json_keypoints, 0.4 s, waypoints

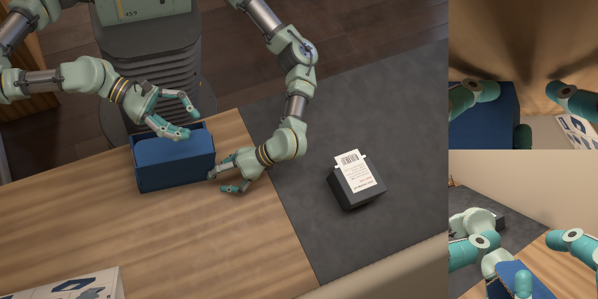R 559 17 1143, 62 75 -21, 60 -64 -48, 44, tips 0 -32 147, 28 16 147, -22 13 145. L 604 94 869, -2 -74 -67, 88 31 -37, 48, tips 0 32 147, 28 -16 146, -28 -16 147. Base. Camera 980 -70 2024, -36 16 -92, 26 96 6
{"right": {"points": [483.6, -73.4, 1167.7, 539.2, 37.2, 1158.0, 577.8, -3.5, 1127.0], "thumb": [0.0, -32.2, 146.6], "index": [27.7, 16.0, 146.8], "middle": [-22.3, 13.1, 145.4]}, "left": {"points": [606.4, 183.3, 949.3, 633.9, 104.6, 856.4, 573.8, 83.6, 881.7], "thumb": [0.0, 32.2, 146.9], "index": [28.4, -16.5, 146.5], "middle": [-27.5, -15.9, 146.8]}, "base": [0.0, 0.0, 0.000]}

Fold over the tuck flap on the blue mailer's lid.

{"right": {"points": [472.7, -77.2, 1106.7, 526.0, 35.8, 1113.6, 571.6, -6.1, 1077.9], "index": [27.2, 15.7, 147.0], "middle": [-33.1, 18.7, 147.2]}, "left": {"points": [606.7, 183.3, 949.2, 634.2, 104.6, 856.2, 573.9, 83.6, 881.6], "thumb": [0.0, 32.5, 147.0], "index": [28.4, -16.7, 146.4], "middle": [-28.0, -16.3, 146.8]}, "base": [0.1, 0.0, 0.000]}
